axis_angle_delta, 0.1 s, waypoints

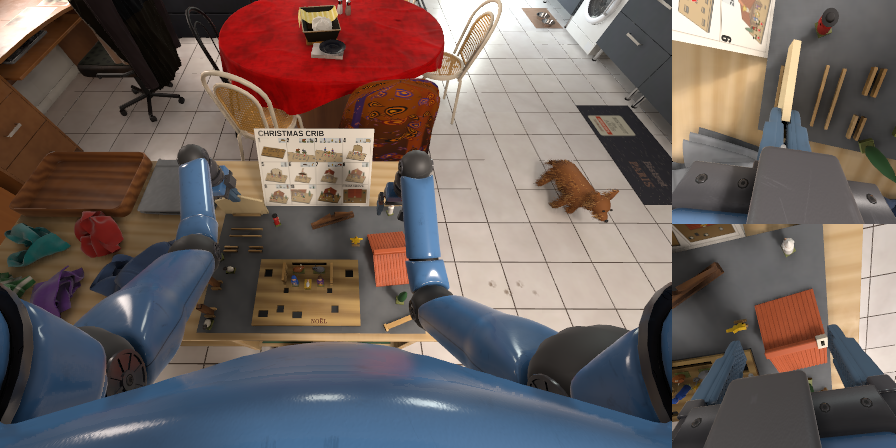R 553 -186 210, 10 0 -99, 0 -100 0, 94. L 647 348 148, 13 -18 -98, -99 0 -13, 8. Base. Head 0 60. Camera 97 0 910, 50 0 -87, 0 -100 0

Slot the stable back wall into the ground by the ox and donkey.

right position: 0.0 0.0 0.1; rotation: 0.42 0.91 -0.01 0.9
left position: 0.0 0.0 3.2; rotation: 0.85 0.01 0.53 0.5; gripper: 0.0
base: 0.0 0.0 0.0
head: -0.3 0.0
